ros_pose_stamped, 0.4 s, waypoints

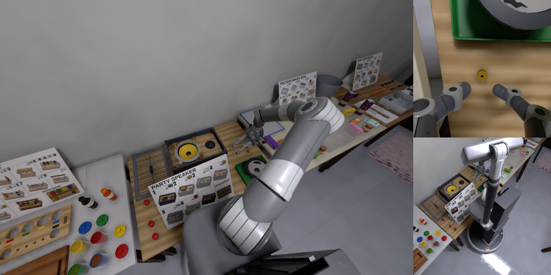R 520 -375 84, 0 0 -100, -5 100 0, 34, tips 0 -30 175, 30 125 157, 0 27 178, -30 125 157. Base. Camera 13 131 939, 61 -21 -77, -32 -95 0
pose: {position: {x: 0.5205, y: -0.3755, z: 0.0841}, orientation: {x: 0.025, y: -1.000, z: -0.002, w: 0.002}}
gripper: {position: 0.0336}
thumb: {thumb_x: 0.0000, thumb_y: -0.0297, thumb_z: 0.1754}
index: {index_x: 0.0303, index_y: 0.1249, index_z: 0.1567}
middle: {middle_x: 0.0000, middle_y: 0.0272, middle_z: 0.1781}
ring: {ring_x: -0.0303, ring_y: 0.1245, ring_z: 0.1571}
base: {forward: 0.0000, left: 0.0000, turn_left: 0.000}

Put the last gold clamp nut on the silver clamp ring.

pose: {position: {x: 0.5212, y: -0.3745, z: 0.0243}, orientation: {x: 0.026, y: -1.000, z: 0.002, w: -0.001}}
gripper: {position: 0.0337}
thumb: {thumb_x: 0.0000, thumb_y: -0.0302, thumb_z: 0.1753}
index: {index_x: 0.0303, index_y: 0.1248, index_z: 0.1568}
middle: {middle_x: 0.0000, middle_y: 0.0273, middle_z: 0.1781}
ring: {ring_x: -0.0303, ring_y: 0.1246, ring_z: 0.1573}
